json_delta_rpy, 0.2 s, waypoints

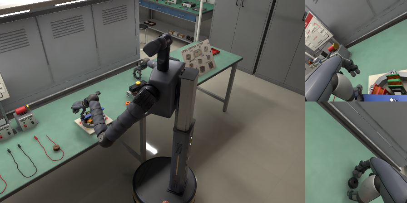R 518 -602 799, 0 -1 -100, 94 -34 0, 40, tips 15 19 124, 23 75 125, 6 74 125, -10 41 66, -21 39 59. L 614 150 893, 24 1 -97, -97 -5 -24, 28, tips 13 -29 123, 24 -71 125, 6 -72 125, -10 -40 66, -21 -39 59. Base. Camera -389 1216 1997, 31 -75 -59, -92 -39 1

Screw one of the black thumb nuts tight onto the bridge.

{"right": {"position": {"x": -0.7, "y": 0.1, "z": 0.3}, "rotation": {"roll": 0.3, "pitch": 0.1, "yaw": -0.4}, "thumb": {"thumb_x": 0.1, "thumb_y": -0.3, "thumb_z": 0.0}, "index": {"index_x": 0.0, "index_y": -0.8, "index_z": 0.0}, "middle": {"middle_x": 0.0, "middle_y": 0.1, "middle_z": 0.0}, "ring": {"ring_x": 0.0, "ring_y": 0.0, "ring_z": -0.3}, "little": {"little_x": -0.4, "little_y": 0.0, "little_z": -0.6}}, "left": {"position": {"x": -21.3, "y": -5.3, "z": -3.2}, "rotation": {"roll": 0.0, "pitch": 4.9, "yaw": 0.1}, "grip": 0.33, "thumb": {"thumb_x": 4.6, "thumb_y": 4.6, "thumb_z": 1.5}, "index": {"index_x": -0.1, "index_y": 0.3, "index_z": 0.0}, "ring": {"ring_x": -0.1, "ring_y": -0.3, "ring_z": 0.0}, "little": {"little_x": 0.1, "little_y": -0.1, "little_z": 0.1}}}
